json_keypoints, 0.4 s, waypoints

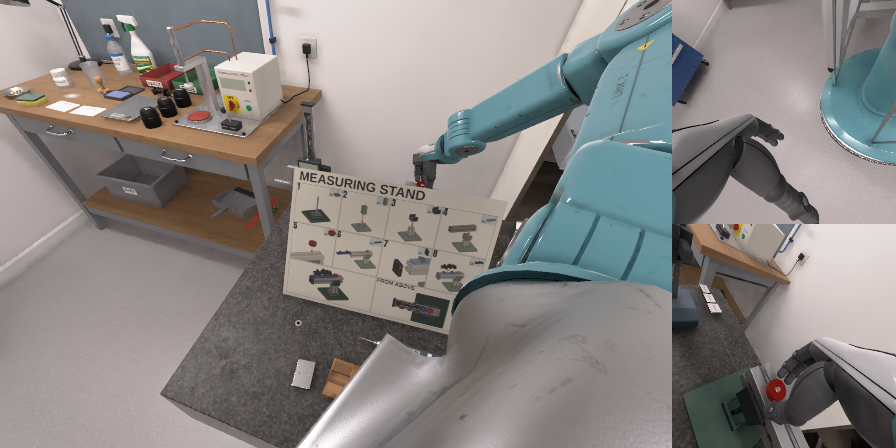R 337 -670 1007, -1 -1 -100, 72 -70 0, 39, tips 15 19 124, 21 73 125, 5 73 125. L 9 325 582, -47 0 -88, -88 0 47, 96, tips 15 12 123, 21 -106 124, 4 -106 125. Base. Head -48 45. Camera 90 -60 1477, 47 -53 -71, -74 -67 0
{"right": {"points": [337.4, -669.1, 1126.6, 315.4, -649.6, 1006.6, 357.6, -690.7, 1006.6], "thumb": [15.0, 19.4, 124.5], "index": [20.8, 73.3, 125.4], "middle": [4.5, 73.3, 125.1]}, "left": {"points": [65.6, 325.0, 687.9, -42.1, 325.4, 609.3, 60.3, 325.3, 554.7], "thumb": [15.2, 12.0, 123.1], "index": [21.2, -105.7, 124.2], "middle": [4.1, -106.2, 125.3]}, "base": [0.0, 0.0, 0.000], "head": [-0.839, 0.785]}

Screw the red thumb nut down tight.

{"right": {"points": [337.0, -670.2, 1127.3, 308.5, -669.2, 1007.0, 367.2, -673.6, 1007.5], "thumb": [15.5, 19.8, 124.5], "index": [20.8, 73.4, 125.4], "middle": [4.5, 73.8, 124.9]}, "left": {"points": [65.7, 324.8, 687.8, -41.9, 325.2, 609.3, 60.4, 325.2, 554.7]}, "head": [-0.841, 0.787]}
